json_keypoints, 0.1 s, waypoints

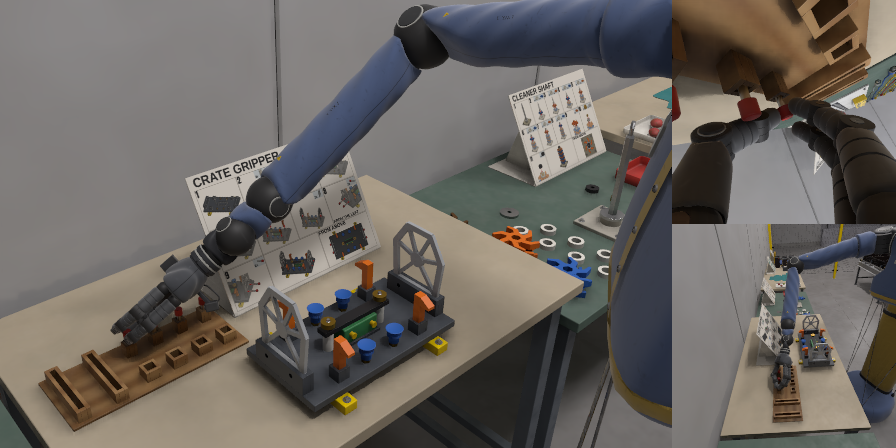R 976 -72 64, 60 56 -57, -38 83 41, 9, tips 0 -15 176, 15 14 178, -15 21 179. Base. Camera 273 826 919, 27 -82 -50, -95 -32 1
{"arm": {"points": [904.5, -138.8, 133.1, 981.9, -84.0, 58.1, 970.6, -59.6, 70.0], "thumb": [0.0, -14.7, 176.0], "index": [15.2, 14.0, 178.1], "middle": [-15.2, 20.6, 178.6]}, "base": [0.0, 0.0, 0.000]}

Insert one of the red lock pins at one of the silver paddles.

{"arm": {"points": [902.1, -138.4, 172.5, 978.5, -80.7, 99.5, 970.9, -64.0, 107.4], "thumb": [0.0, -5.8, 172.6], "index": [15.2, -1.5, 171.5]}}
